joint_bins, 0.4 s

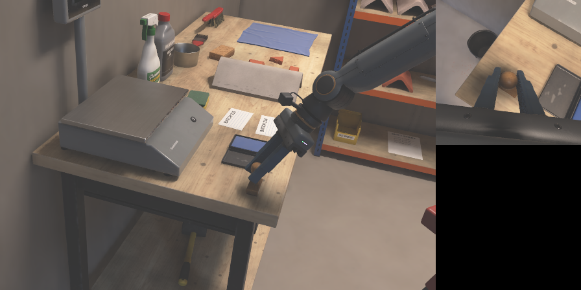R joints -46 3 131 45 19 116, 397 427 950, 20 53 -82, 94 -34 0, 30. Torso joints 541. Camera -386 1028 1606, 73 -46 -51, -48 -87 10

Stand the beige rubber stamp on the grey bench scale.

128 123 125 113 134 144 1 128
